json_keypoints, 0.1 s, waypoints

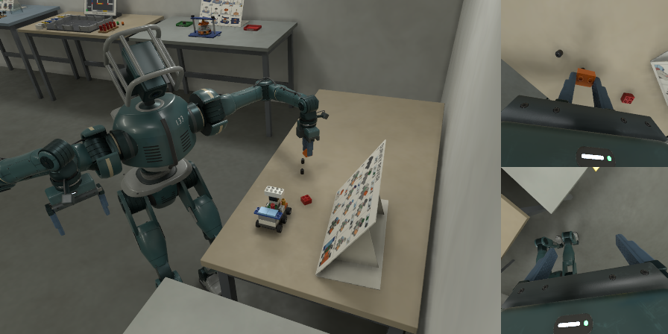R 370 -361 306, 0 0 -100, 0 -100 0, 110. L 290 512 108, 0 -1 -100, 96 -29 0, 30. Base. Camera 1295 -411 996, -69 44 -58, 58 81 -7
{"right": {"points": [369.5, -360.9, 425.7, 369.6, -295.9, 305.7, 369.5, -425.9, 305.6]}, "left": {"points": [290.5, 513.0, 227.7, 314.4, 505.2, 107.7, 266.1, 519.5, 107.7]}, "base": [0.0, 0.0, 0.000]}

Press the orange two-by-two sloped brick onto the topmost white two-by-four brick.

{"right": {"points": [369.5, -361.1, 424.9, 369.5, -296.1, 305.0, 369.5, -426.1, 304.9]}, "left": {"points": [300.0, 494.3, 232.7, 309.1, 488.3, 112.7, 291.1, 497.2, 112.6]}, "base": [-0.1, -0.1, 0.001]}
